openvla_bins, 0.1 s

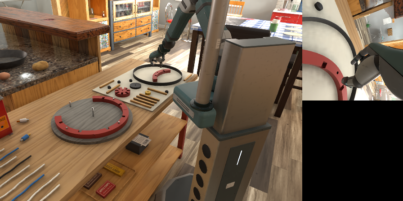R 38 -242 1505, 19 58 79, -86 -28 42, 28, tips 15 17 124, 15 76 125, 6 44 74. Base. Camera 617, 5 -87 -49

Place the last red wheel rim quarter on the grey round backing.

129 133 134 128 129 128 74 128 128 128 128 128 128 128 128 128 128 128 128
